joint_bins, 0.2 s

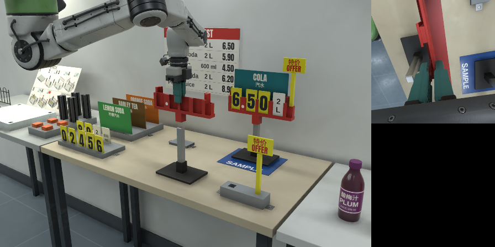R joints 69 110 -108 99 -72 70 -71, 764 -165 1082, 0 0 -100, 100 9 0, 11. Torso joints 491. Base. Camera -177 -1060 1389, 70 65 -30, 67 -74 -2

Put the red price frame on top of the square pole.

155 126 146 139 124 142 118 1 128 128 128 128
